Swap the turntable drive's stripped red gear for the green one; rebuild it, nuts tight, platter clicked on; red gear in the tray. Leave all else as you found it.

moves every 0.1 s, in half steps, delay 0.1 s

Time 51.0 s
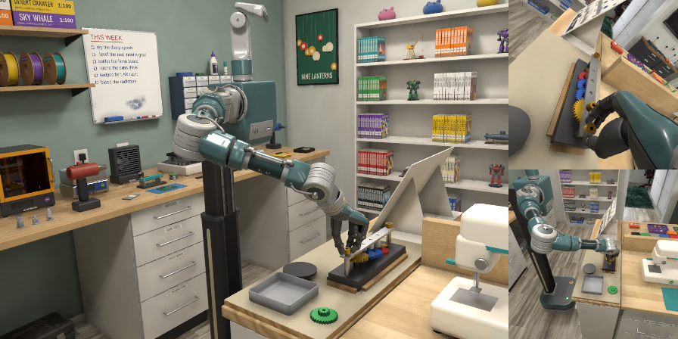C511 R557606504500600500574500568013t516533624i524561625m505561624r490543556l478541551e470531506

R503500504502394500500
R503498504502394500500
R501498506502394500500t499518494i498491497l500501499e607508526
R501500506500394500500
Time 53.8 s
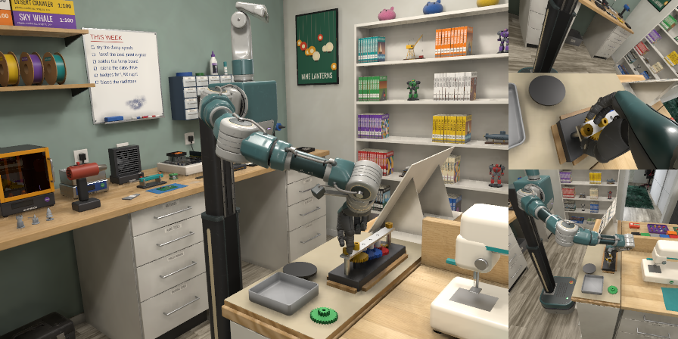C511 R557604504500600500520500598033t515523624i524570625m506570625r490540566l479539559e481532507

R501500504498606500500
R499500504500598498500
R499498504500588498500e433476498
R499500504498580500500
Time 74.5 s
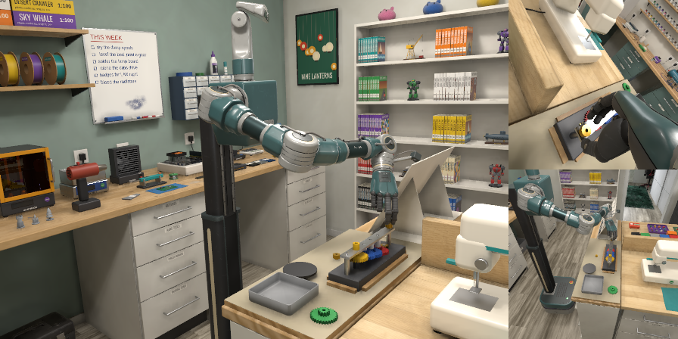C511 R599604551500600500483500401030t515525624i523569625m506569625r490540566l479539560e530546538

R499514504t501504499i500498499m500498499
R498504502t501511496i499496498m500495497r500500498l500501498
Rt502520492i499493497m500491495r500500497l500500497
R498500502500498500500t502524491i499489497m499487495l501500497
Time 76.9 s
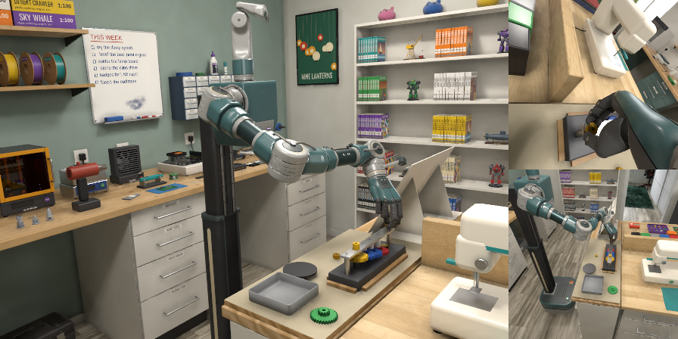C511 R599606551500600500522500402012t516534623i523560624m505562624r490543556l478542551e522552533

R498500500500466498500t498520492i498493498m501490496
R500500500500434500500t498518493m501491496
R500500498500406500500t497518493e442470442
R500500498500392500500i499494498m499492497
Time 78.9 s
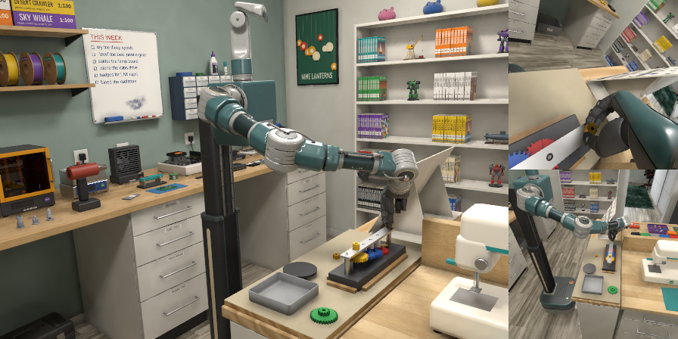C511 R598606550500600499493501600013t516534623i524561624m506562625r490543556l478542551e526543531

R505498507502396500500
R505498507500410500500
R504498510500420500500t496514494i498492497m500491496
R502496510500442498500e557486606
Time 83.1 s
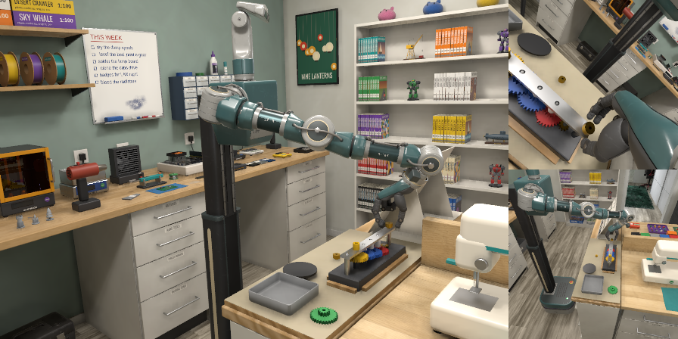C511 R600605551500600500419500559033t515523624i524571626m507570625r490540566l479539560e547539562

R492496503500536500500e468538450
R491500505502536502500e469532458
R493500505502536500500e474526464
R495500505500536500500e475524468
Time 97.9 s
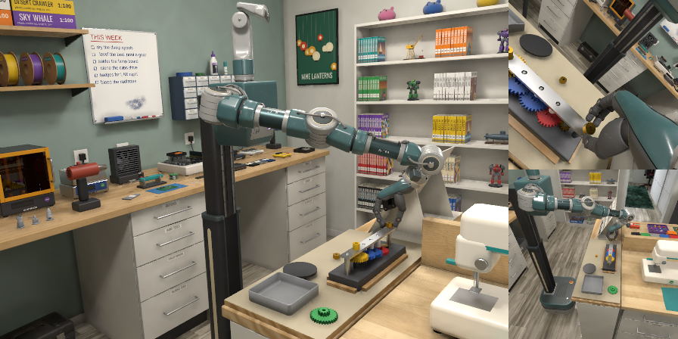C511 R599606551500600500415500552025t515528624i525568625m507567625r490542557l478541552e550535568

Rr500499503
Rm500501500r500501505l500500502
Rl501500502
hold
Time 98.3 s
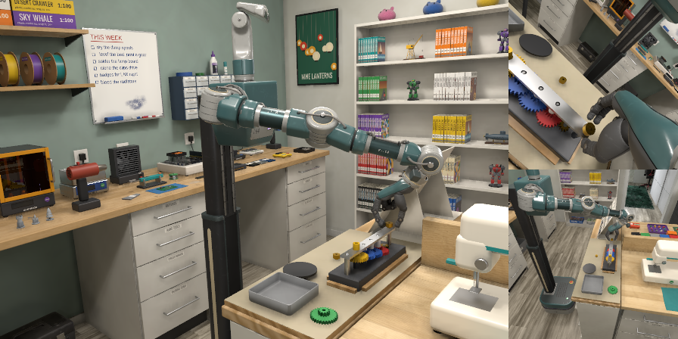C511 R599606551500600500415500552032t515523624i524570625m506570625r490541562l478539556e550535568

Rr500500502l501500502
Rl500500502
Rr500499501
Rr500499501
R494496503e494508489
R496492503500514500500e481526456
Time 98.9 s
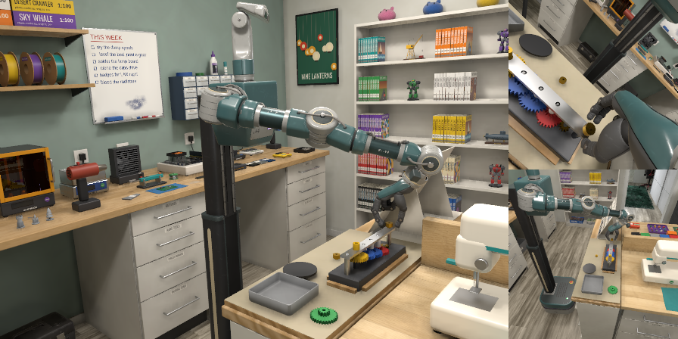C511 R599606551500600500415500552032t515523624i524570625m506571625r490541566l479539559e550535567

R498486500500530500500e474528437
R497488496500550500500e460532425
R494494501500564500500e448538415
R492498503500572500500
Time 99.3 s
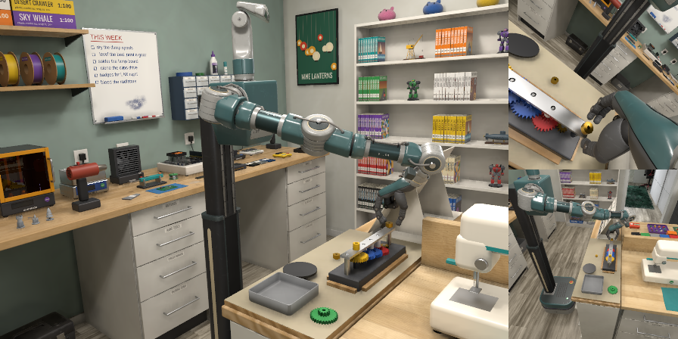C511 R600604551500600500432500573032t515523624i524570625m506571625r490541566l479539559e541542551

R494498503500586500500e425550419
R497498505500602500500
R496500503500610500500
R498500502500610500500
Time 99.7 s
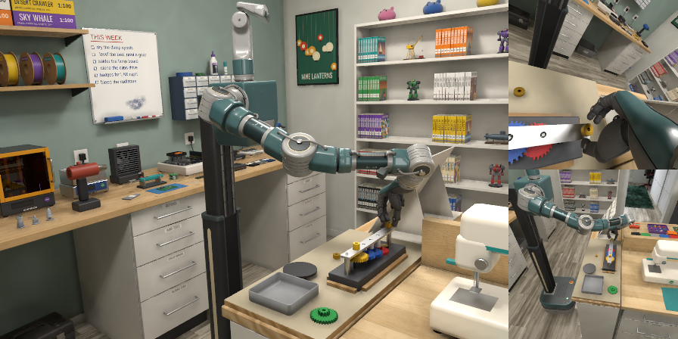C511 R599604551499600499491501600032t515523624i524570625m506571625r490541566l479539559e522555535

R500498502500610498500
R503498504498610498500e408540468
R500500502498608498500
R500500502500606500500e435542500
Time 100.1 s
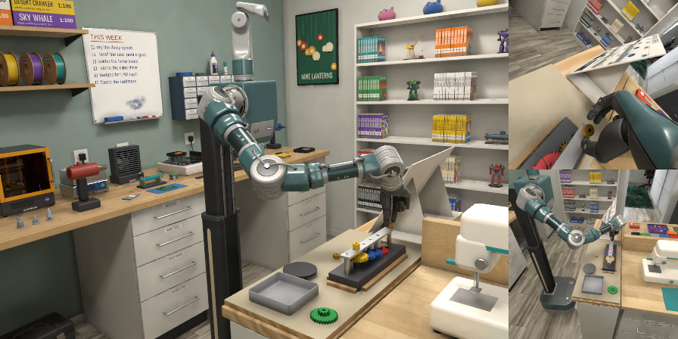C511 R599604551499600499566501575032t515523624i524570625m506571625r490541566l479539559e503564528

R500500502500606500500
R503500504498606500500
R503500504498606498500e492544540
R503500504498608498500
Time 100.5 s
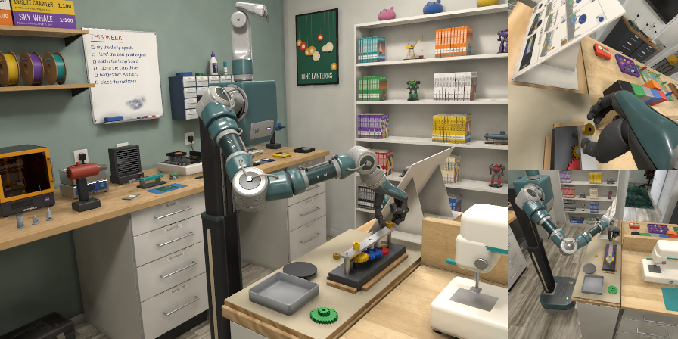C511 R598604551499600500600501508032t515523624i524570625m506571625r490541566l479539559e496574533

R500500502498610500500e531534558
R500498502496612503500
R500500502496612503500e565516569
R500500502496610503500m500499500
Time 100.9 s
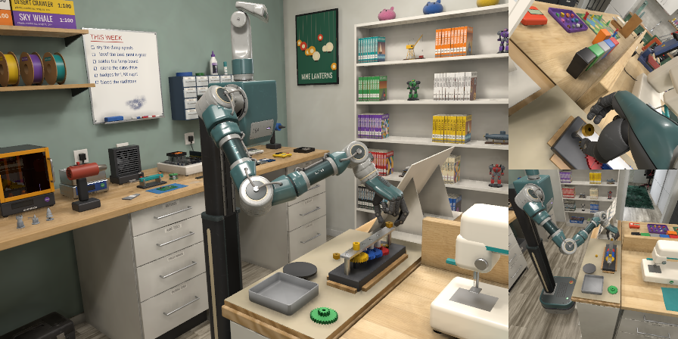C511 R599604551500600501575501434032t515523624i524570625m506571625r490541566l479539559e505580547

R500504502496588503500t500505500i500495500m500494500
R501512504498560502500t500511500i500489500m500488500
R498512502498532502500
R496504503498512502500t500505500i500496500m500495500
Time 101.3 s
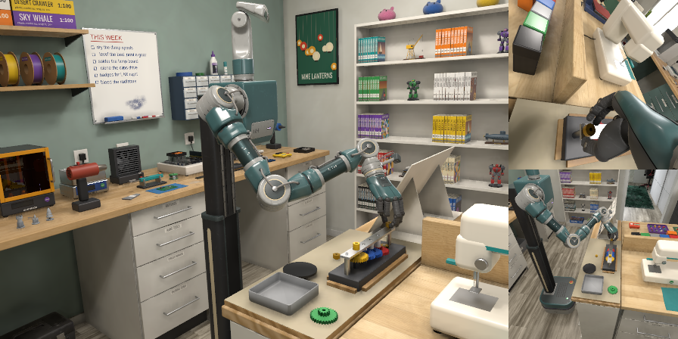C511 R599605551500600501528500404018t515530624i524563625m507563626r490541566l479539559e513581557

Rt500499500
Rt500507498i499497499m499494497r500500499l500500499
R501500504500490500500t501516494i499492497m499491495r500500497l501500497
R501500504500474500500t501519493i498490497m499489495
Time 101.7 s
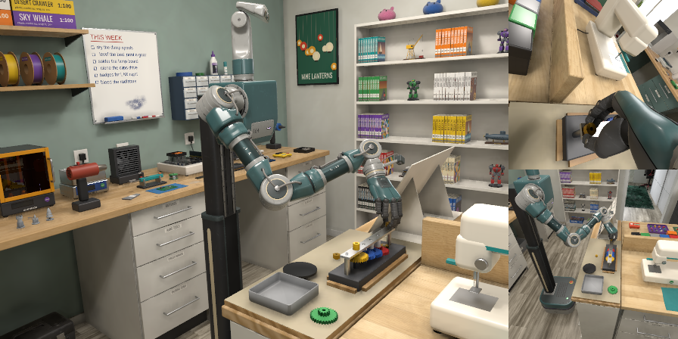C511 R599606551500600500526500403015t515532624i524561625m506561625r490541565l478539559e513581557

R500500502500444500500m500490496r500500497l501501497
R500500502502412500500t501517494m500490496r500500497l501501497e443494430
R498500502502394500500t501516495i499492497
R498500502502392498500t501518494i499491497r500500497l500500498
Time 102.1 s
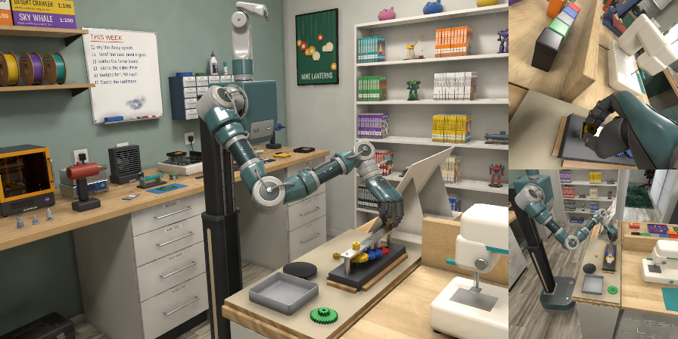C511 R599606551499600500568501427013t515532623i523560625m506560625r490541561l479540555e503580544

R500500502502392498500l500500498
R500500502502390500500r500501497
R500500502502392500500l500501498
R500500502504398499500
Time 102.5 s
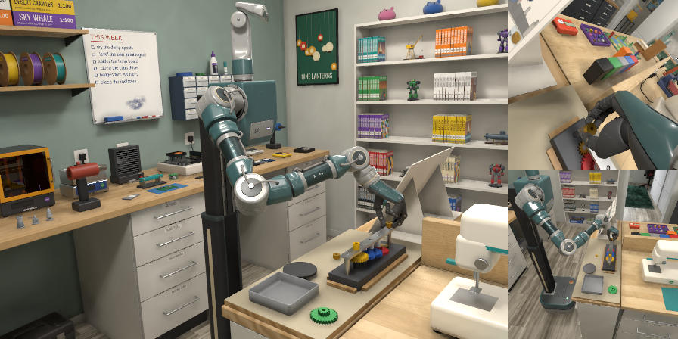C511 R599606551499600499600501499012t516532624i524559625m506560625r491541558l479540552e496572531

R500500502504400499500t501519493r499501498
R500500502502398500500
R501500504502394500500r499501499l500501499
R501500504502392500500
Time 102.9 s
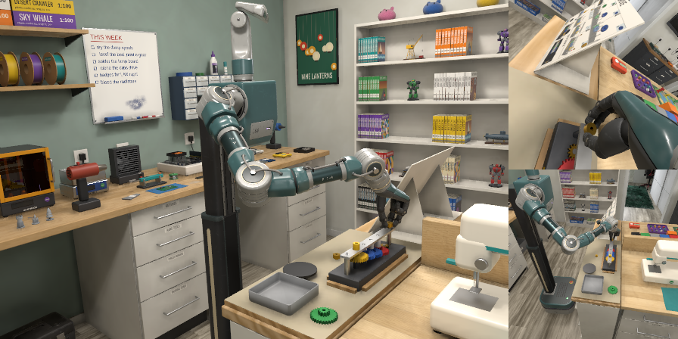C511 R599606551500600499574501567012t516533624i524559625m506560625r490542556l479541551e504563528

R501498504502390500500
R501498504502390500500
R501498504502390502500
R501498504500390502500
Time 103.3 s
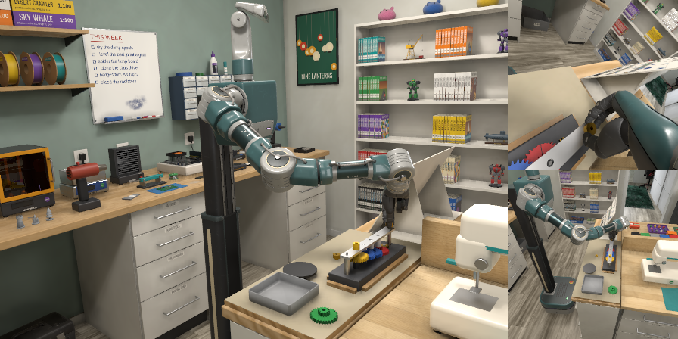C511 R599606550501600500504500600012t516533623i524560625m506560625r490542556l478542551e524553536

R499498506500396500500t499518494i498490496r500501500
R499498506500410500500e591432587
R499498506500422502500
R499496504498440500500e565454605
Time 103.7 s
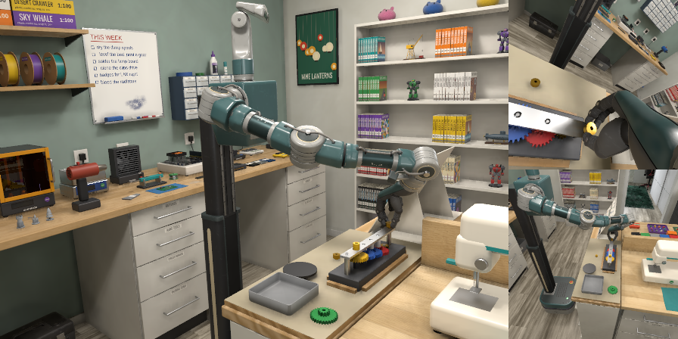C511 R599606550501600501438500578012t516534623i525560625m506560625r490543556l478542550e543540554

R495496507498468500500
R495496505
hold
hold
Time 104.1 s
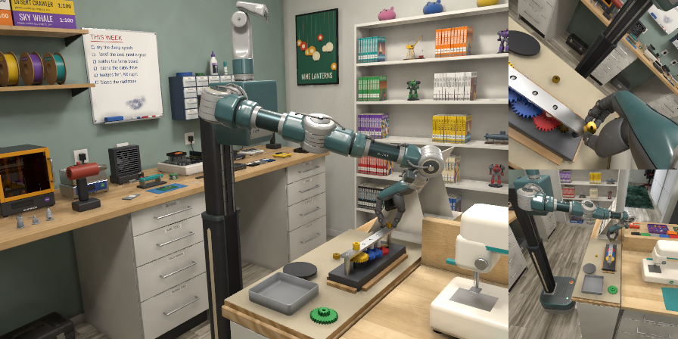C511 R599606550500600501423500564012t516534623i525561625m506560625r490543556l478542550e546538560

hold
hold
Re507500517
Rt498516494i497488496
hold
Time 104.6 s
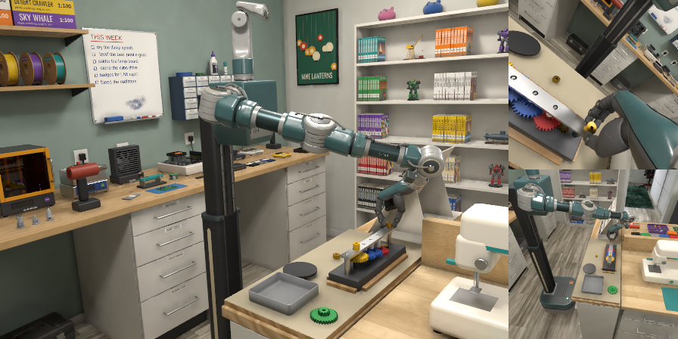C511 R599606550500600501423500564012t516534623i525561625m506560625r490543556l478542550e547537562

hold
R495498507
hold
hold
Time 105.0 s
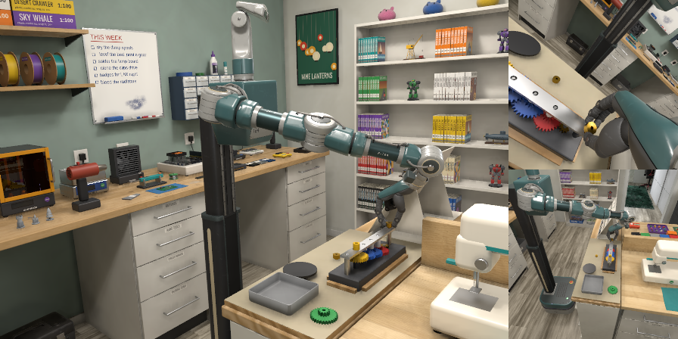C511 R599606550500600500423500564012t515534623i524560625m506560625r490543556l478542550e547537562

hold
hold
R495498507498496500500t500512496i498492497m500493497e502504512
R495496507498482500500t500503499i499498499m500498499e502504516
R493496509500472500500t500499500i500501500m500501500e503504518
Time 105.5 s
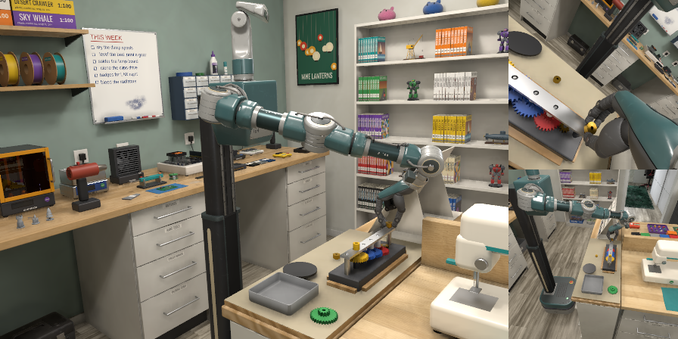C511 R599606550500600500420500559013t515533623i524561625m506561625r490543556l478542550e548537563

R493498507500480500500t500499500i500501500m500501500e502504514
Rt499498500i500501500m500502500e501502508
Rt499498500i500502500m500502500
Rt499493500i500506500m500508500r500499502l500499501
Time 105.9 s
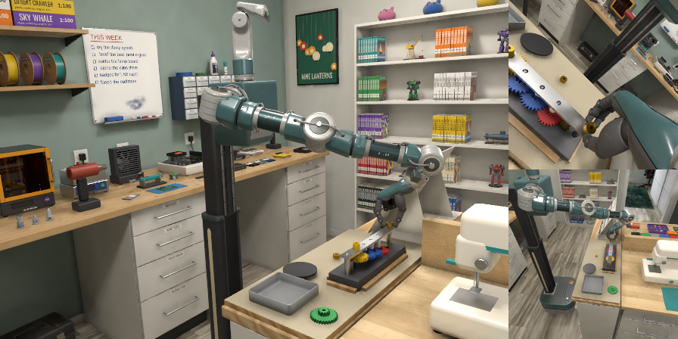C511 R599606551501600501415500552018t515531624i524563625m506563625r490543556l478542550e548538564

Rt499492501i499508500r500498503l500499503
Rt500494501i499506500r500497504l501498506
Ri500502500r500499506
Rr500500504l500499502
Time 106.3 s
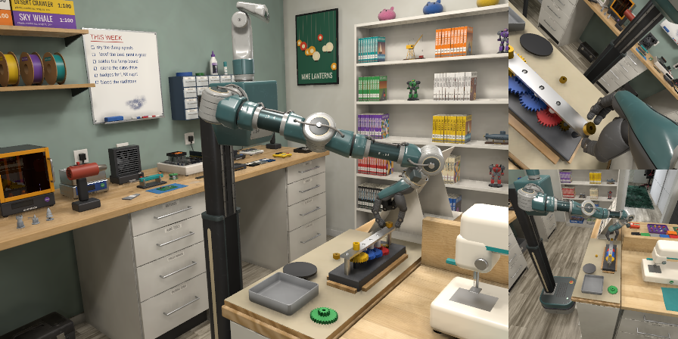C511 R599606551500600500415500552032t515523625i524571625m506570625r490540561l479539556e548538564

Rm501500500r500500504l500500502
hold
Rr500500502
Rr500500502l500500502
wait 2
R496488503498516500500l501500501e498502490
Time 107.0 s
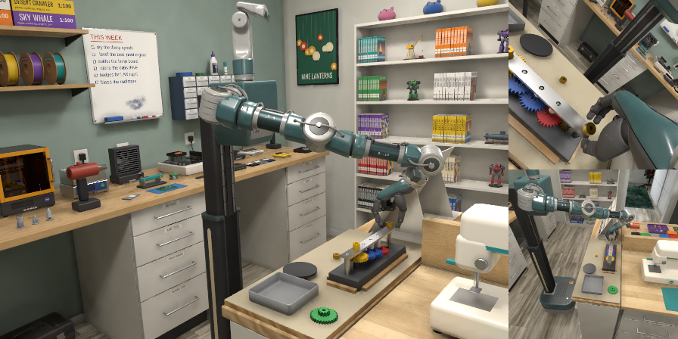C511 R599606551500600500415500552032t515523625i524570625m507570625r490540566l478539559e548538564

R500482502498534500500e483516466
R498486500500554500500e460542437
R490496502500568500500e443560418
R492498501500580500500e432554417
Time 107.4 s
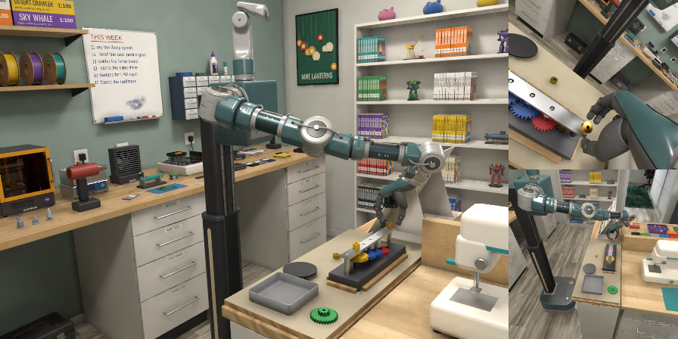C511 R600603551500600499433501575032t515523625i524570625m507570625r490540566l479539560e540546552

R494500503500594500500e417546412
R495500505500606500500e404550414
R495502507502610500500
R497500507502610500500
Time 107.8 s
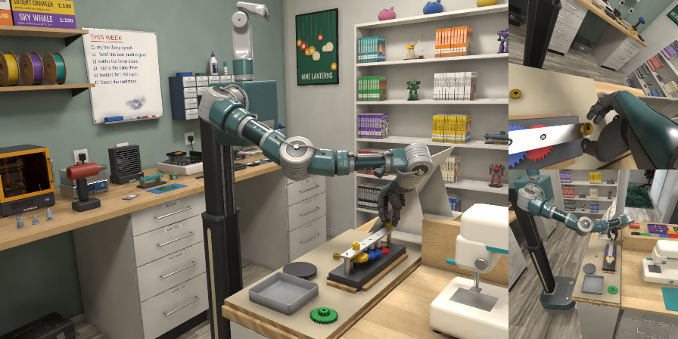C511 R599603550499600499498501600032t515523625i524570625m507570625r490540566l479539560e521557536

R499500504500610500500
R499500504498610498500e411558486
R499500504498610498500
R501500504500610498500
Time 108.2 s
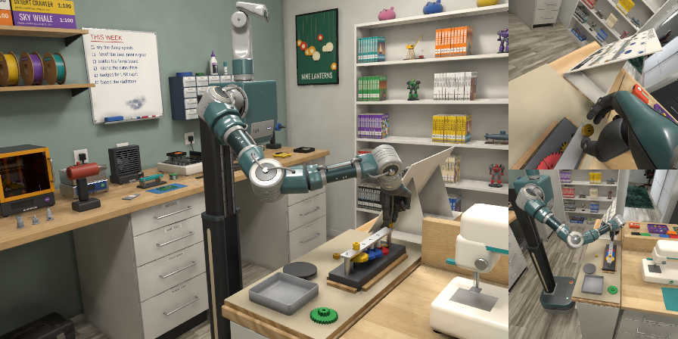C511 R599604551499600499571502571032t515523625i524570625m507570625r490540566l479539560e502569532

R501500504500610498500
R501500504498610500500e480544538
R501500504498610500500
R501500506498610500500
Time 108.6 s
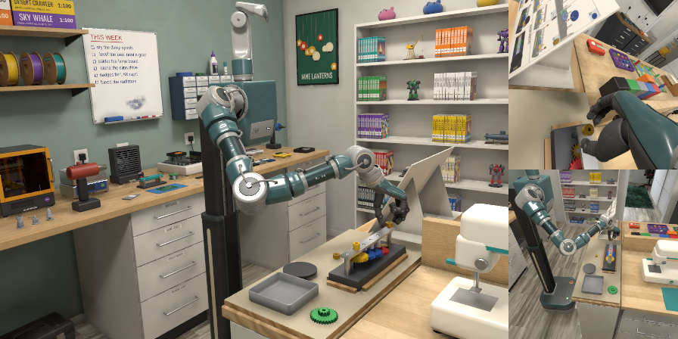C511 R599603551499600500600501498032t515523625i524570625m507570625r490540566l479539560e497578539

R501500504498610500500e538530563
R500502502498610500500
R500502502496610503500e566508571
R499502506496602503500t500505500i500496500m500496500
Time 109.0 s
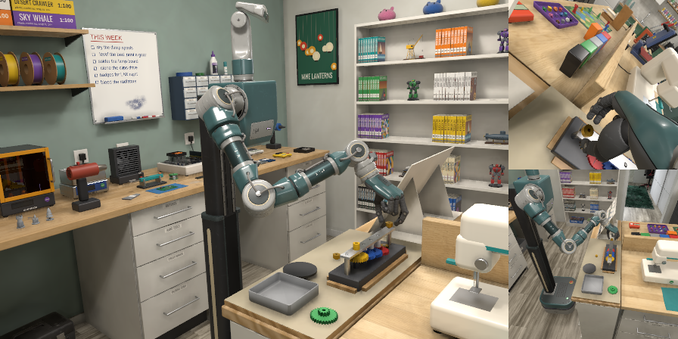C511 R599603550501600501568500427032t515523625i524570625m507570625r490540566l479539560e506583553

R499508506496576503500t500510500i500490500m500490500
R497514507498546502500t500503500i499499500m500499500
R496510503498522502500t501509498i499496499m499496499r500500498l500500499
R498504502500506502500t500503500i500496500m500499500r500500499l500499500
